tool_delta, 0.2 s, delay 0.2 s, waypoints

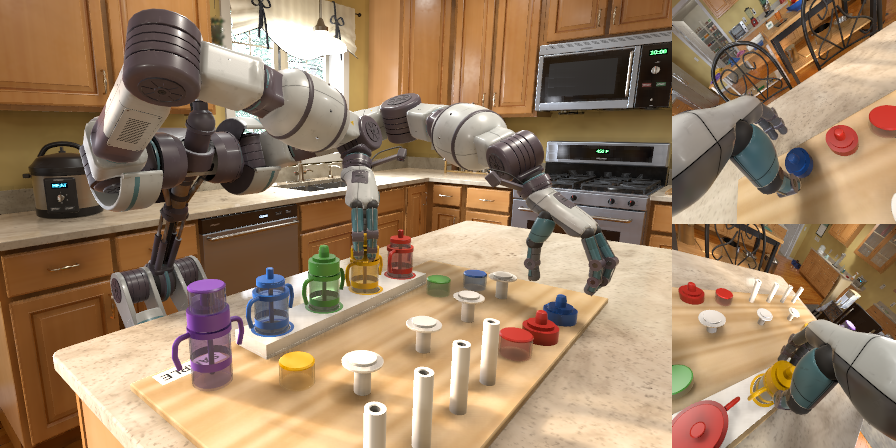R 61 243 911, 1 100 -1, -11 0 -99, 48, tips 18 24 152, 35 92 154, 10 93 153. L 425 277 807, 0 100 0, -74 0 67, 80, tips 21 -8 153, 33 -108 154, 9 -109 154. Base. Camera 373, 0 21 98, 100 0 0

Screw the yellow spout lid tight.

R499499515500498508485t507535491i497482496m499483496 L500498501500500500500t500500500i500500500m500499500 B499500500
